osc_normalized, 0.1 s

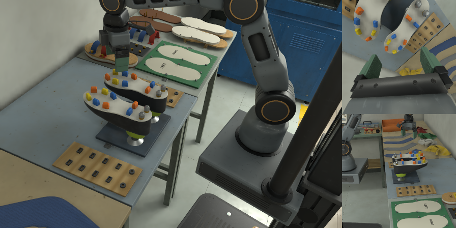R 520 177 317, -1 0 -100, -84 54 1, 94. Base. Camera -41 811 830, 36 -67 -65, -83 -55 10

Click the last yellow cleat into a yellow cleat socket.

[-0.102, -0.069, 0.024, -0.008, -0.001, -0.245, -1.00, 0.000, 0.000, 0.000]
